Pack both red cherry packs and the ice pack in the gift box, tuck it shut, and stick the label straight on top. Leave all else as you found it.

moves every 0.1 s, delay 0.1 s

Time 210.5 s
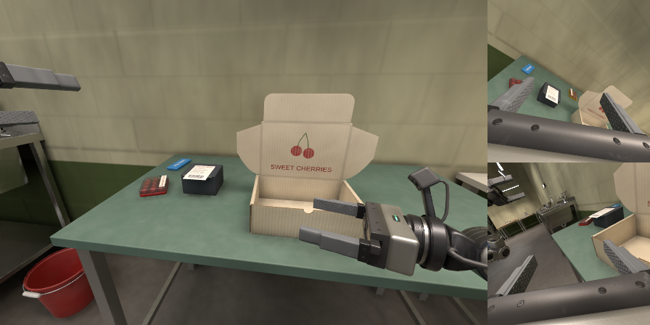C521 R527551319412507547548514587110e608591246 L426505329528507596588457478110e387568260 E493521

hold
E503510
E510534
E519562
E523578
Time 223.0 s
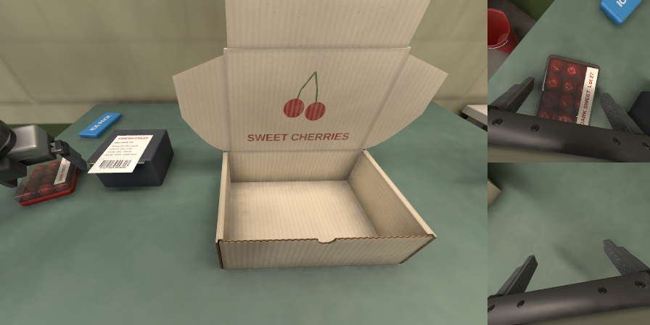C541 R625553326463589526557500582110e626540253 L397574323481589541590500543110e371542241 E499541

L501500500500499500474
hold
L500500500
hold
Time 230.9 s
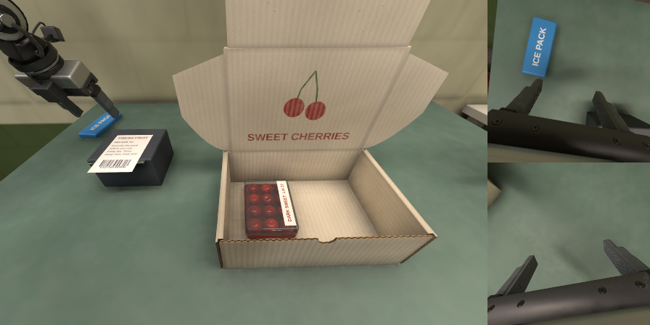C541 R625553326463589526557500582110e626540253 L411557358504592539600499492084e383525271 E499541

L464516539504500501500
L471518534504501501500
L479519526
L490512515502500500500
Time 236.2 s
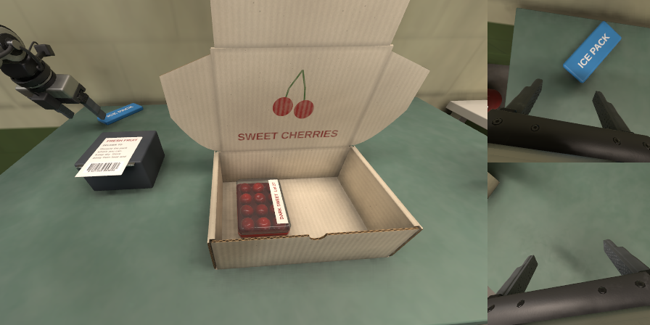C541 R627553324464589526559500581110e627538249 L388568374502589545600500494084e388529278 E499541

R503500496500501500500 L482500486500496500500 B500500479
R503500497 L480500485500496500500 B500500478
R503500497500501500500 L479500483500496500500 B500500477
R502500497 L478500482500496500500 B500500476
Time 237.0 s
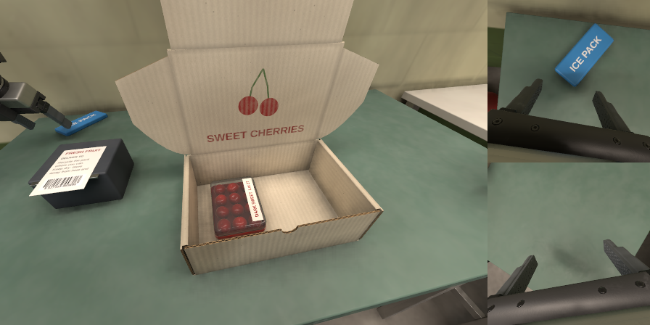C541 R629553321464589527560500580110e628537246 L371568361497589545600500506084e378530265 E499541

R498500503 L480500481500496500500 B500500482
R498501503500499500500 L482500482500496500500 B500500484
R497501504 L484500483500497500500 B500500486
R497500504500499500500 L486500485500497500500 B500500489
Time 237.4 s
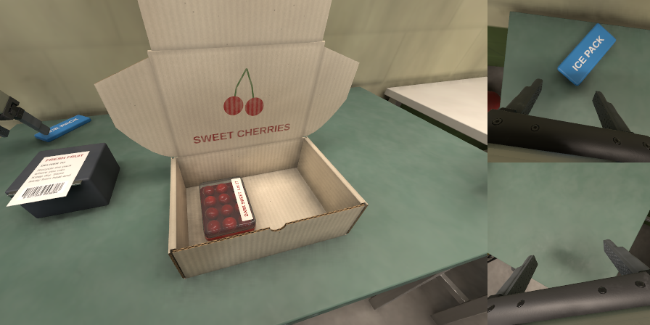C541 R628553322464589527560500580110e628537247 L362568352494589545599500512084e375530257 E499541

R496499505500499500500 L488501487500497500500 B500500492
R495500506500498500500 L489501489 B500500495
R495500506 L492500491500498500500
R495500506500499500500 L494500493
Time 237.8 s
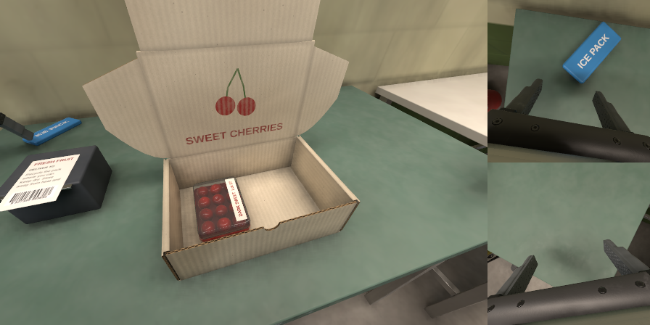C541 R627553324463589526559500581110e627539250 L357568347492589545599500516084e373530252 E499541

R496500504500499500500 L496500495
R498500503 L497500497
R499500501
hold
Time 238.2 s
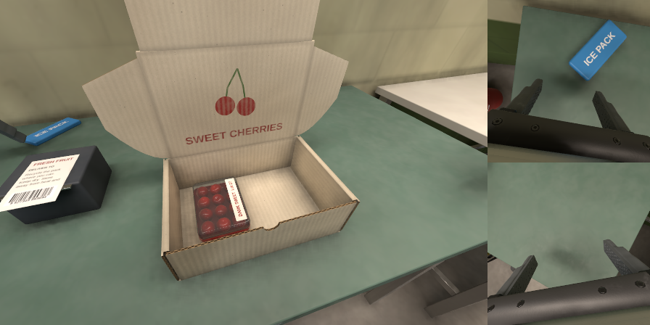C541 R625553326463589526557500582110e626540253 L355568344492589545598500517084e372531250 E499541

hold
R500500500 E501500
E516500
E543500
E571500
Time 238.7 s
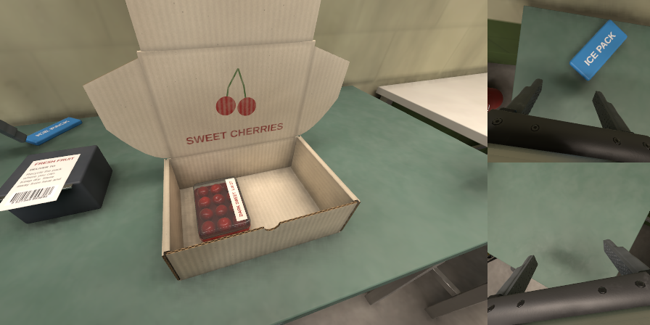C541 R626553325463589526558500581110e626540251 L356568346492589545599500516084e373531251 E500541

E585500
E575499
E548499
hold
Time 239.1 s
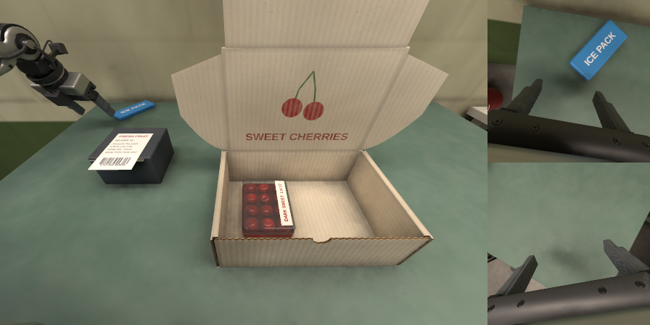C541 R650553282473589536580500560110e628540212 L399568384506589545599500485084e386531289 E517541

hold
hold
hold
hold
hold
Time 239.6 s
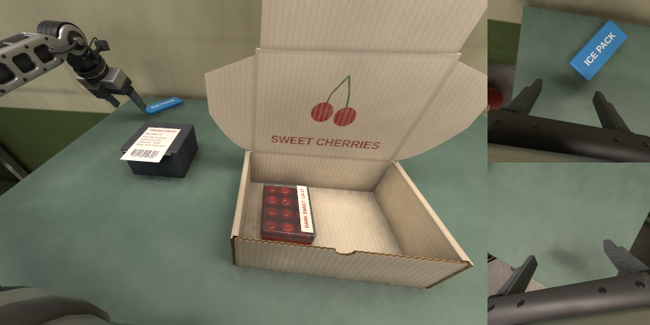C541 R654553269476589538585500553110e626540201 L412568392510589544597500477084e391531298 E522541

L508498510502508499500
L516496521504515498500
L520497526504518498500
L520497525504518498500
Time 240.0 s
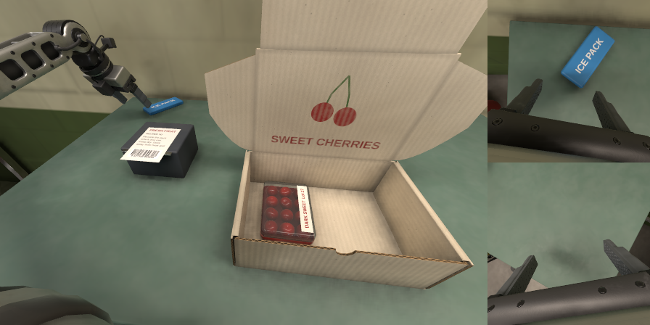C541 R654553269476589538585500553110e626540201 L415567396516588545594500467084e394531301 E522541

L520497524505518497500
L519497524505518497500
L518501523505518498500
L517504520505517498500
